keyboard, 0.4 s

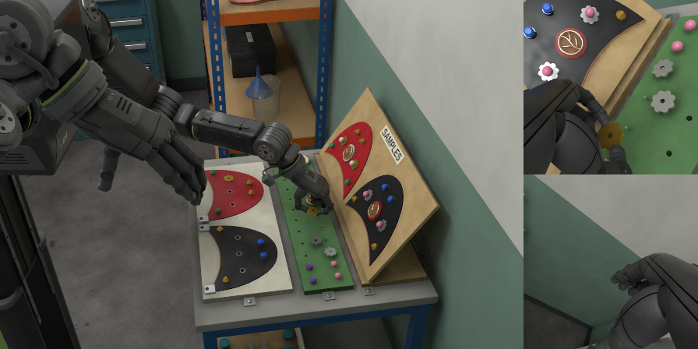R -126 378 489, 0 100 0, 100 0 -5, 81, tips 13 -10 103, 18 89 104, 3 90 105, -11 90 102, -24 88 86. L 99 886 1024, 0 100 0, -97 0 25, 12, tips 14 -22 90, 15 -55 91, 5 -37 54, -8 -34 49, -18 -34 45. Base. Camera 923, -1 60 80, 100 2 0

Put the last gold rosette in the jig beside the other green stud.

R> a1 w1 L> a83 r3 w35 x12 ring -1 -1 -1 little 0 -1 -1
